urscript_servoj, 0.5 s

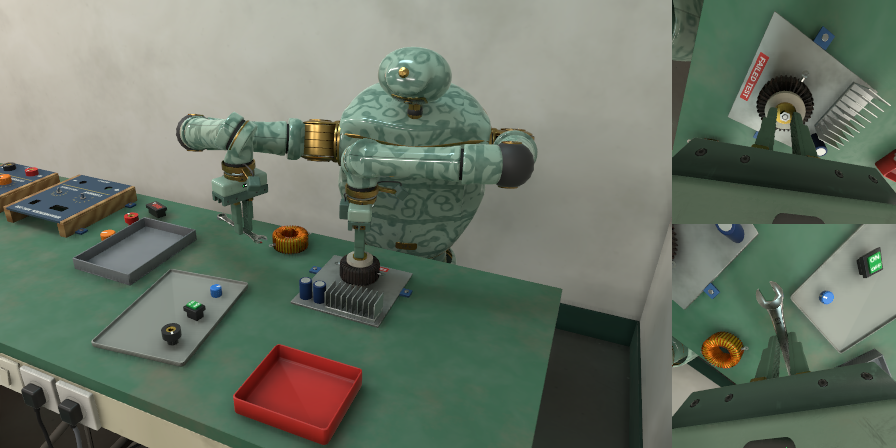R joints 136 73 -92 117 -123 130 -52, 499 -353 131, 0 0 -100, 77 -63 0, 13. L joints 129 -3 -91 91 -109 105 -27, 479 -98 86, -1 -1 -100, 100 4 -1, 20. Torso joints 72. Base. Camera 1553 11 694, -88 -13 -45, -15 99 0
servoj([2.3736, 1.2733, -1.6060, 2.0404, -2.1483, 2.2643, -0.9091]) # right
rq_move(224) # right
servoj([2.2491, -0.0611, -1.5908, 1.5863, -1.9056, 1.8405, -0.4723]) # left
rq_move(208) # left
set_torso([0.072])
set_base([0.000, 0.000, 0.0000])

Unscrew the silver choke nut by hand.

servoj([2.3725, 1.2723, -1.6063, 2.0400, -2.1483, 2.2634, -0.9082]) # right
rq_move(255) # right
servoj([2.2973, -0.0637, -1.6406, 1.5849, -1.8216, 1.7709, -1.5182]) # left
